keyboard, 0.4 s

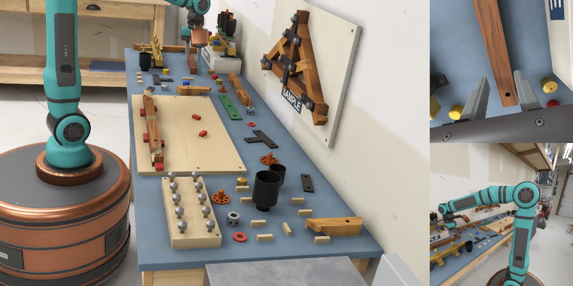R -42 504 1842, 0 100 0, 99 0 13, 36. Base. Camera 560, 5 44 90, 99 -10 0

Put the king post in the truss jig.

> f20 w1
